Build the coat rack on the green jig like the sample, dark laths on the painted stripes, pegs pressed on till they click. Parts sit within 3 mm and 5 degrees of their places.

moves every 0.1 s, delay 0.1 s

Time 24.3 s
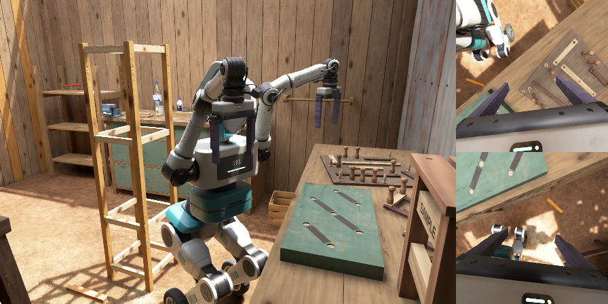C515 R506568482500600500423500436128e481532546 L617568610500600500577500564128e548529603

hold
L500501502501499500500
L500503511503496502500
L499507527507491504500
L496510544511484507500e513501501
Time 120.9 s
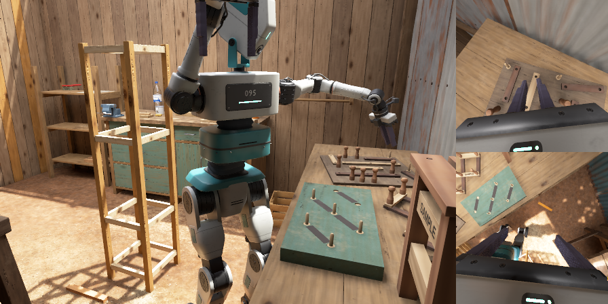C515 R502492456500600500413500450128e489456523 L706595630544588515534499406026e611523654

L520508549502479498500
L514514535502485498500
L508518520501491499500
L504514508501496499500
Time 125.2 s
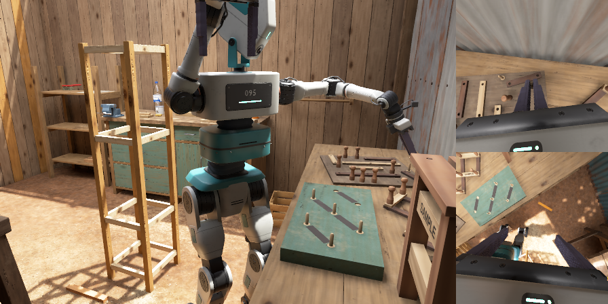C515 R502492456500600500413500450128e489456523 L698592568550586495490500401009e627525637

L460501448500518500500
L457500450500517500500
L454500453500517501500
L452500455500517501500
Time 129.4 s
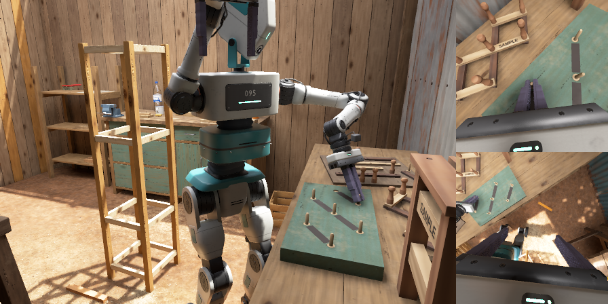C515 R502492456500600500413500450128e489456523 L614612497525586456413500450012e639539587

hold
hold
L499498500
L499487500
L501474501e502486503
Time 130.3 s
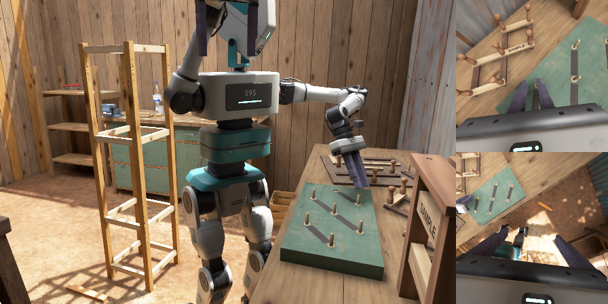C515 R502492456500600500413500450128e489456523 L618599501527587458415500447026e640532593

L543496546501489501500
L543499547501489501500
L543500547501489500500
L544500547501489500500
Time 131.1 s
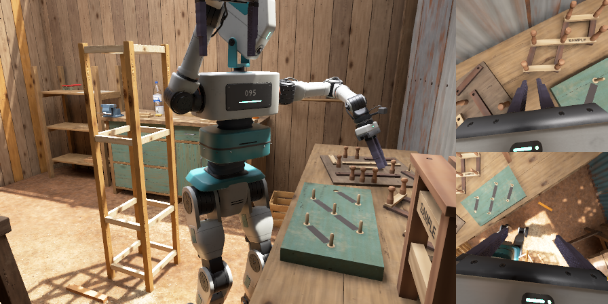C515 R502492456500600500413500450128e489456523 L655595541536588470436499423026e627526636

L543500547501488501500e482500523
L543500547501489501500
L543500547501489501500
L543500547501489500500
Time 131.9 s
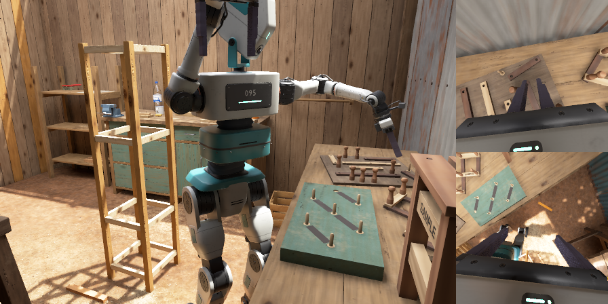C515 R502492456500600500413500450128e489456523 L692596583541590484465499406026e616524650

L537505541501490500500
L531510534501491500500
L521515523500494500500
L512518513500497500500
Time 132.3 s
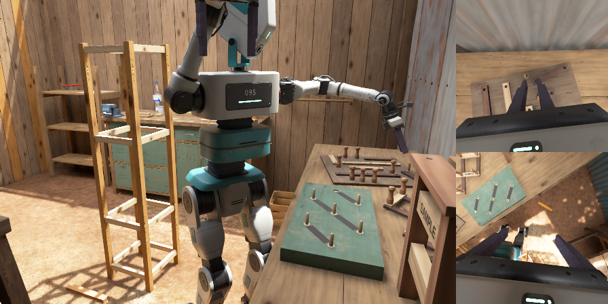C515 R502492456500600500413500450128e489456523 L708598601541591491480500402026e618525648

L505512505
hold
hold
hold
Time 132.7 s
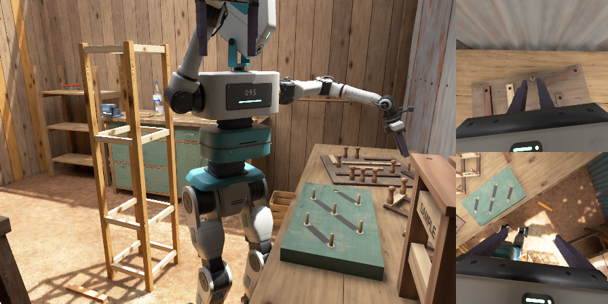C515 R502492456500600500413500450128e489456523 L711603604541591492482500402026e619525646

L505513499
L511525498
L513530497
L513527497
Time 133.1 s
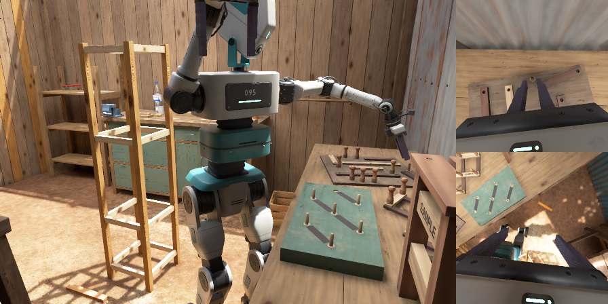C515 R502492456500600500413500450128e489456523 L713608604541591492482500402026e622526643

L510521498
L507514498
L503507499
hold
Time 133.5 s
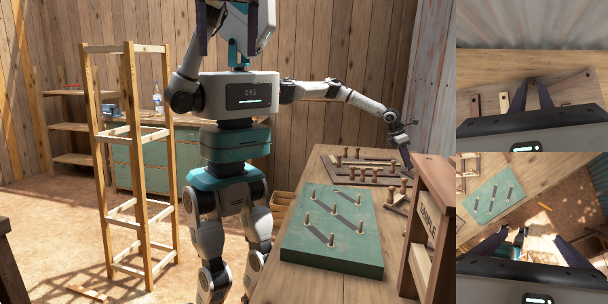C515 R502492456500600500413500450128e489456523 L718618603541591492482500402026e627527637

hold
L500500500500500500474
hold
hold
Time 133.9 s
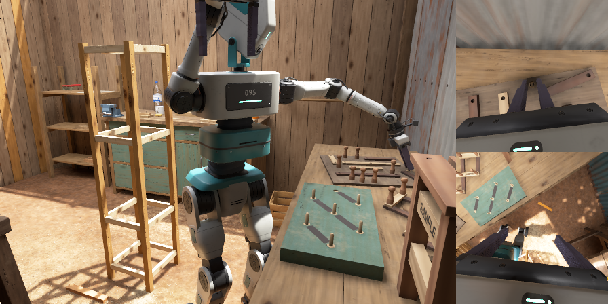C515 R502492456500600500413500450128e489456523 L718618603541591492482500402026e627527637

hold
hold
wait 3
L500486500
L497472498500501500500
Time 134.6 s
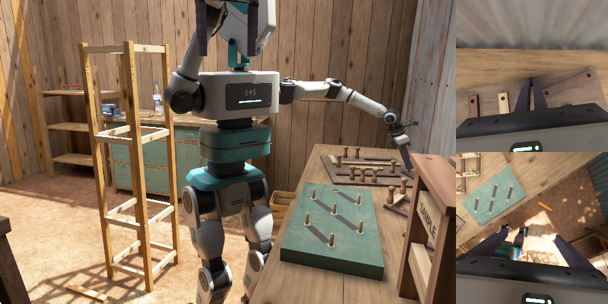C515 R502492456500600500413500450128e489456523 L718618603541591492482500402009e627527637

L487463491500507500500e487499519
L476461483500514500500e482500523
L465466476500520500500e480499522
L457474470500524500500e481499521
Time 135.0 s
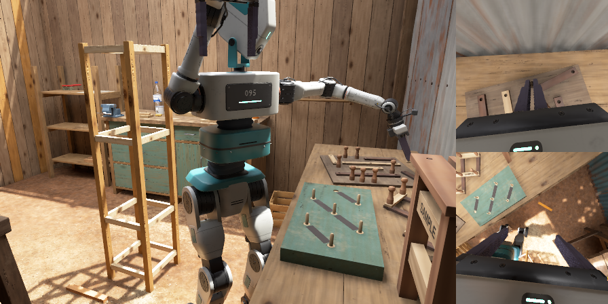C515 R502492456500600500413500450128e489456523 L713604599541590488472500404009e621526644

L453483468500526501500e482500517
L452488467500527501500e485501514
L451492467500528501500
L451494467500528501500
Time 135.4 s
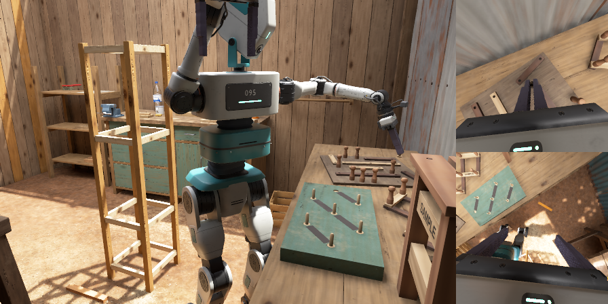C515 R502492456500600500413500450128e489456523 L693595586534590475439501421009e613526652

L451497468499527501500
L451498468499527501500e496502503
L450499468500527501500e500504500
L450500469500527501500e503503497
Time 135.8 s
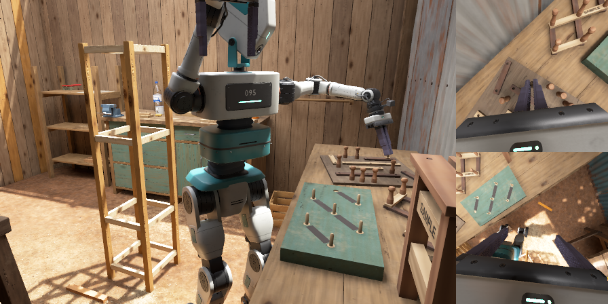C515 R502492456500600500413500450128e489456523 L672593572522590463413501451009e610526655

L451501469500527501500e506501495
L451501470500527501500e509501492
L451500470500527501500e512501490
L451500471500526501500e515501487
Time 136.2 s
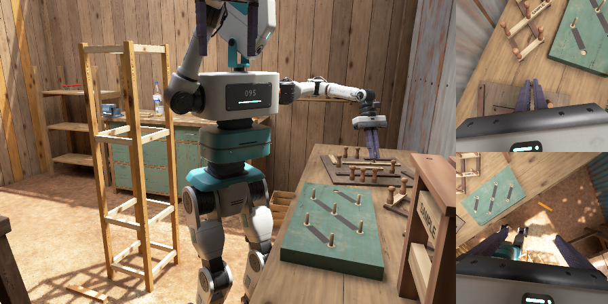C515 R502492456500600500413500450128e489456523 L651593558505591458400501490009e612527653

L451501471500526501500e518501483
L452503471500526501500
L452506472500526501500
L453509473499526500500
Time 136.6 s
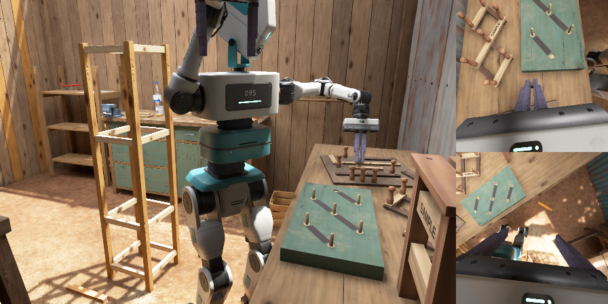C515 R502492456500600500413500450128e489456523 L632593547490591459403500525009e620527645

L458515476499523500500
L466521480500519500500
L478525488500512501500
L490524494500505501500
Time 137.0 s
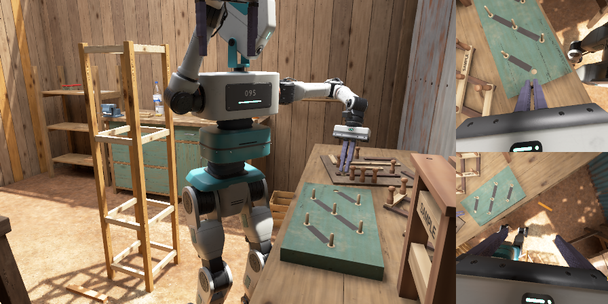C515 R502492456500600500413500450128e489456523 L612600535475591467420500560009e630527632

L498515499499501500500
hold
hold
hold
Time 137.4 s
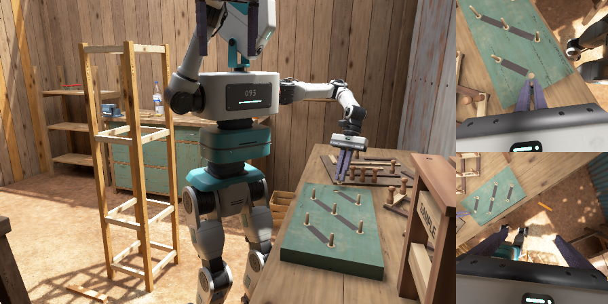C515 R502492456500600500413500450128e489456523 L609606534473590467423500564009e632528629

hold
hold
L495500494503500498500
L491501488506500495500
L489503485507500494500
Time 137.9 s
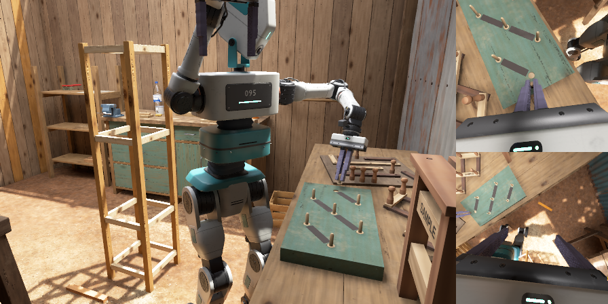C515 R502492456500600500413500450128e489456523 L608606533474591469423500564009e633528627

L489505486506500494500
L493506492
L497506497501500499500e503499492
L499507500e501498496
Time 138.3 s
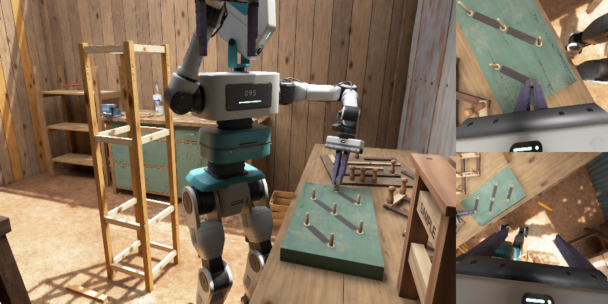C515 R502492456500600500413500450128e489456523 L604608527481595477423501564009e637530614

L500507499
L499505498
L498503499498500502500
L499503500494500506500
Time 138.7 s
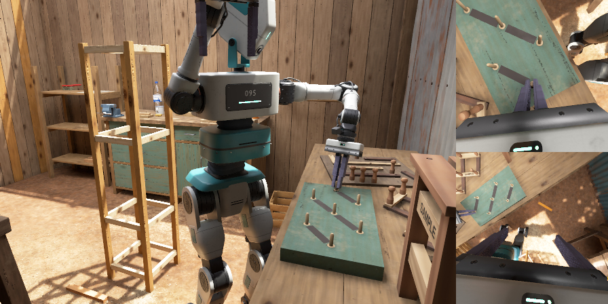C515 R502492456500600500413500450128e489456523 L604611527481595477423500564009e638530613

L500503501491500508500
L501502500493500505500
hold
L500501499500500500500
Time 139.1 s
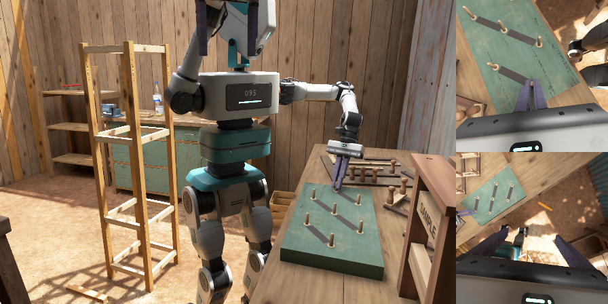C515 R502492456500600500413500450128e489456523 L604612527473591468423500564009e636530620

hold
L500500500
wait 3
L500500500500500500517
hold
hold
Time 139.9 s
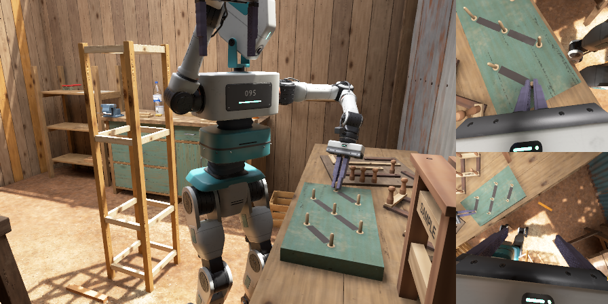C515 R502492456500600500413500450128e489456523 L604612527473591467423500564009e635530620

hold
hold
hold
L500499500500500500514
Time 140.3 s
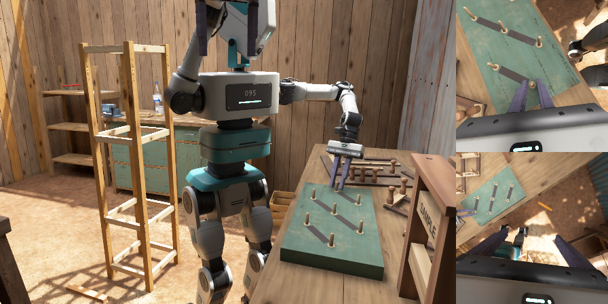C515 R502492456500600500413500450128e489456523 L604612527473591467423500564026e635530620

L500489500
L501476500
L507470503501495500500
L516469508501487500500
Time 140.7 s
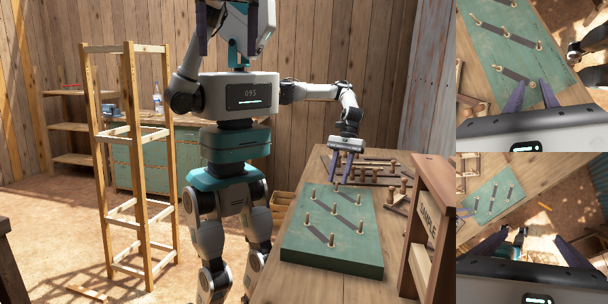C515 R502492456500600500413500450128e489456523 L604605527473591467423500563040e635529622

L524476513501480499500
L529487516502476499500
L531494519502474499500
L531497520502474499500
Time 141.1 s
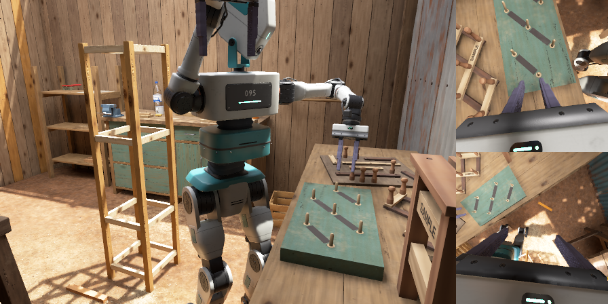C515 R502492456500600500413500450128e489456523 L615596533485592463407500536040e630527632

L529499521502474500500
L529500522502474500500
L528500524503473500500e487501518
L526500525503473500500e488502516
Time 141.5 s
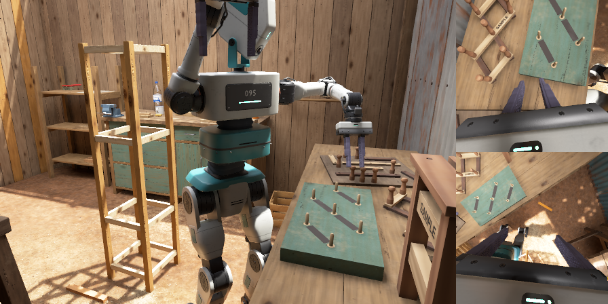C515 R502492456500600500413500450128e489456523 L628596543501593463400500497040e623526642

L525500525502474500500e487501515
L525501526502474500500e487500513
L523501528503474501500
L522500529503473501500
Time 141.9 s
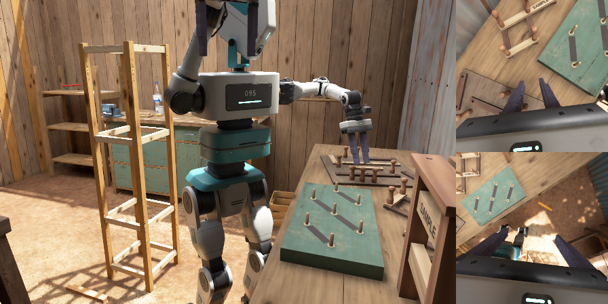C515 R502492456500600500413500450128e489456523 L639596554514594469409500458040e617527649

L521500529502473501500
L519500530502474501500
L519501532502474501500e490502509
L518501532502473501500
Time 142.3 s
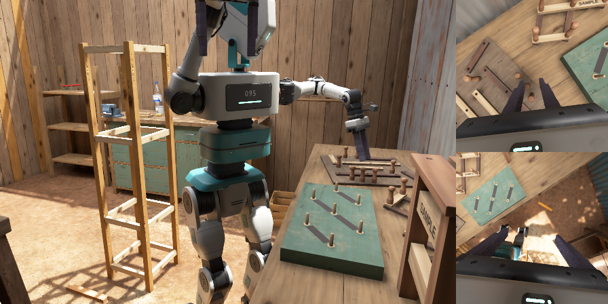C515 R502492456500600500413500450128e489457523 L648596568523595479433500426040e612526653

L516502532501473502500
L514503533501474502500
L512505531501476502500
L510508528501479501500
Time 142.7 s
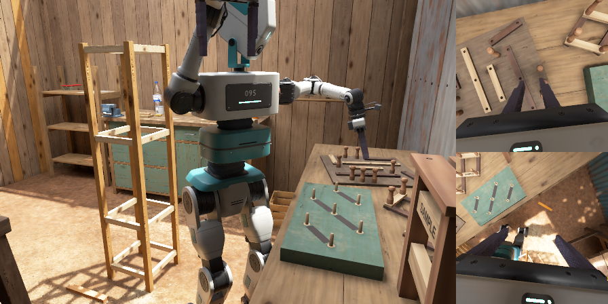C515 R502492456500600500413500450128e489456523 L654597582526596490467500406040e607526657

L508513522501484501500e496502503
L505517514501490501500
L502513507500495500500
hold
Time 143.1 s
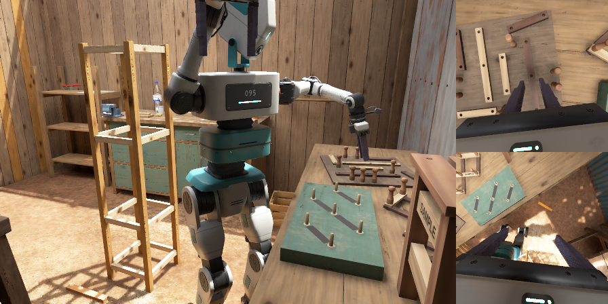C515 R502492456500600500413500450128e489456523 L657603590525597497488500401040e605526658

hold
hold
L504515499
L507530499
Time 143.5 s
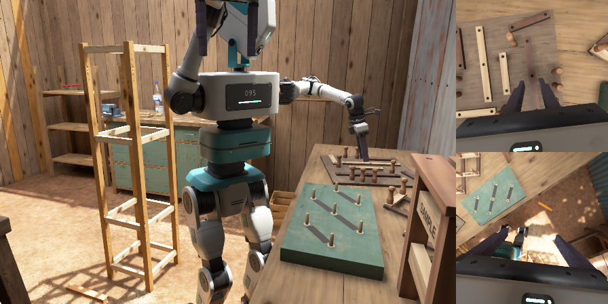C515 R502492456500600500413500450128e489456523 L657604590526596497488500401040e605526658

L509535499
L508532498
L506524499e510505493
L505516500
